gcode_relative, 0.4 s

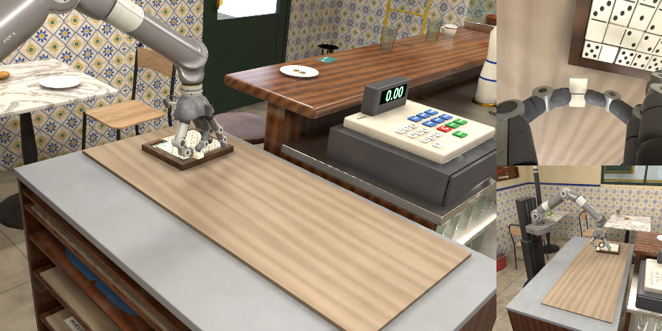R 727 69 77, 3 -9 -100, 91 42 -1, 18, tips 0 -23 158, 30 109 170, 0 18 160, -30 105 172. Base. Camera 80 -1200 738, 49 75 -44, 85 -52 7

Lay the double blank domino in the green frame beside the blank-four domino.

G91 G1 X-20.6 Y103.8 Z1.7 A0.2 B4.2 C44.1 S3.0
M100 (ring) 0.0 2.1 -1.0
